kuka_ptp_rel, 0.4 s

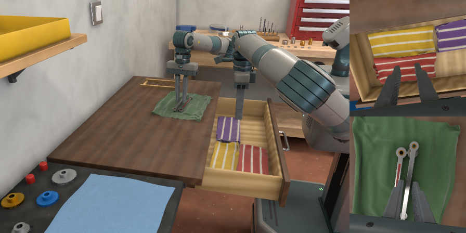R joints 105 5 -83 63 -78 100 -23, 678 44 835, 1 9 -100, 99 -12 0, 19. L joints 135 47 -104 121 127 -94 70, 427 230 881, -3 2 -100, -1 -100 -2, 30. Torso joints 375. Base. Camera 461 1190 1333, 19 -88 -45, -98 -21 1

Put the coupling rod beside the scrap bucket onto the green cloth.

R: PTP_REL {A1 1.04, A2 -0.23, A3 0.41, A4 -1.27, A5 0.53, A6 1.06, A7 -0.70}
